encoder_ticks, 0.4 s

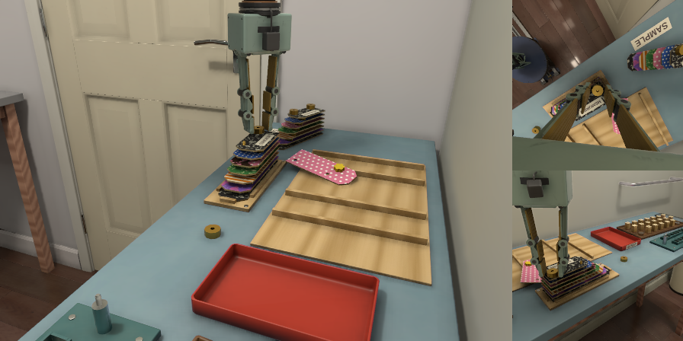R joints -54 36 99 0 45 94, 496 632 1029, 0 0 -100, 64 76 0, 37. Torso joints 145. Camera 808 -215 1302, -32 86 -41, 94 35 1
1438,2463,3171,2047,2559,3115,37,145

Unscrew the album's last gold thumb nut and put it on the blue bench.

1438,2463,3171,2048,2559,3552,37,145
